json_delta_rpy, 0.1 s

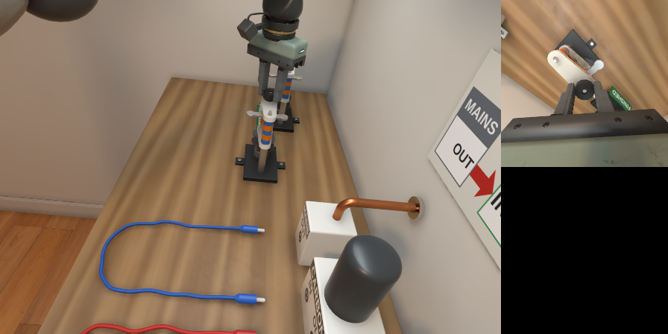R 767 -84 183, 1 -1 -100, -1 100 -1, 30. Base. Camera 252 -438 493, 62 45 -64, 66 -75 10

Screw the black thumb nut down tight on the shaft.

{"arm": {"rotation": {"roll": 0.2, "pitch": 0.1, "yaw": -12.6}, "grip": 0.23}}
